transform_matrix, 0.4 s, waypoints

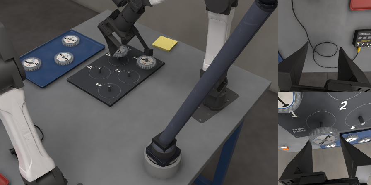R 428 -206 63, 53 15 -83, -25 97 1, 69. L 398 294 111, -3 -2 -100, 9 100 -2, 75. Camera -387 476 793, 54 -52 -66, -67 -74 4
right matrix: -0.811 -0.249 0.530 0.428 -0.201 0.969 0.147 -0.206 -0.550 0.013 -0.835 0.063; gripper: 0.069
left matrix: -0.995 0.089 -0.033 0.398 0.090 0.996 -0.022 0.294 0.031 -0.025 -0.999 0.111; gripper: 0.075

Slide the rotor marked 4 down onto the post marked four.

right matrix: -0.812 -0.248 0.528 0.429 -0.202 0.969 0.144 -0.206 -0.547 0.011 -0.837 0.060; gripper: 0.066
